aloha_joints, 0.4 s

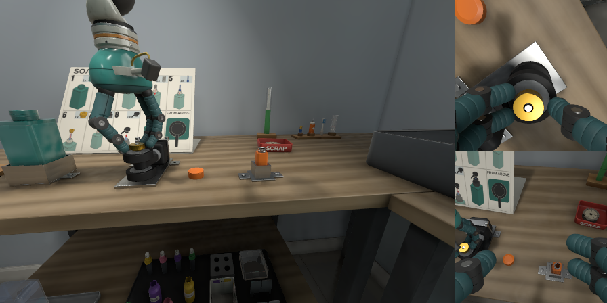R joints 116 30 -39 126 62 -105 157, 408 101 297, 57 49 -65, 65 -76 0, 60, tips 0 -39 145, 12 38 146, -12 39 146. L joints -32 118 59 126 104 -74 43, 381 314 79, 2 0 -100, -99 15 -1, 27, tips 0 23 146, 12 -21 146, -12 -21 146. Torso joints 379. Base. Head 24 17. Camera 180 38 148, 88 39 -29, 40 -91 0
[-0.557, 2.063, 1.026, 2.193, 1.813, -1.300, 0.743, 0.21, 0.000, 0.023, 0.146, 0.012, -0.021, 0.146, -0.012, -0.021, 0.146, 2.016, 0.515, -0.681, 2.204, 1.084, -1.840, 2.744, 0.47, 0.000, -0.039, 0.145, 0.012, 0.038, 0.146, -0.012, 0.039, 0.146, 0.379, 0.000, 0.000, 0.000, 0.415, 0.290]

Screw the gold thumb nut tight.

[-0.579, 2.064, 1.055, 2.195, 1.808, -1.306, 1.630, 0.22, 0.000, 0.022, 0.146, 0.012, -0.022, 0.146, -0.012, -0.021, 0.146, 2.020, 0.515, -0.679, 2.203, 1.086, -1.842, 2.743, 0.47, 0.000, -0.039, 0.145, 0.012, 0.038, 0.146, -0.012, 0.039, 0.146, 0.378, 0.000, 0.000, 0.000, 0.416, 0.290]
